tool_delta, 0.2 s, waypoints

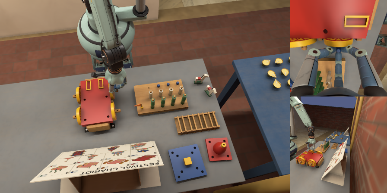R -145 879 506, -10 99 -1, 35 5 93, 9, tips 0 -15 146, 13 7 146, -7 4 144. Base. Camera 968, -1 89 46, 100 1 0

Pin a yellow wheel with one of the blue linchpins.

R500500502503504500491t500507496i492491495m502498499
